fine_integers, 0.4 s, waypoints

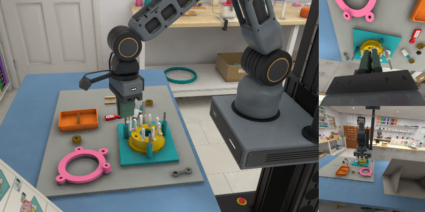R 496 105 139, 1 3 -100, 35 -94 -2, 7. Base. Camera 529 799 573, -15 -84 -52, -99 16 3
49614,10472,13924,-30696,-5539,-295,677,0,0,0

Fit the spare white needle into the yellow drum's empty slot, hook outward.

48038,11623,13213,-30876,-5992,-149,0,33,2,0
